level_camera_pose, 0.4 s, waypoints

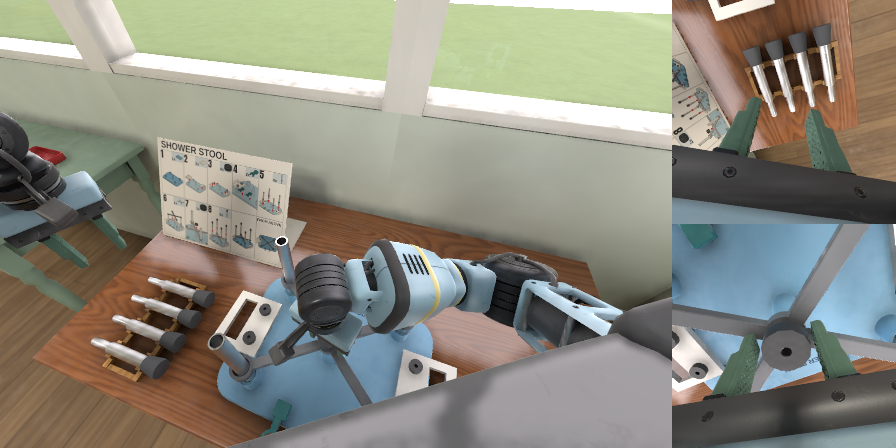R -16 522 176, 1 100 2, -85 0 53, 52. L -390 349 261, 1 100 -1, -74 0 -68, 45. Base. Camera 652, 0 74 67, 100 0 0
R496631294501600502415500553052 L402587315501600499426500432045 B500500500

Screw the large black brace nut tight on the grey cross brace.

R496631294501600501406501467052
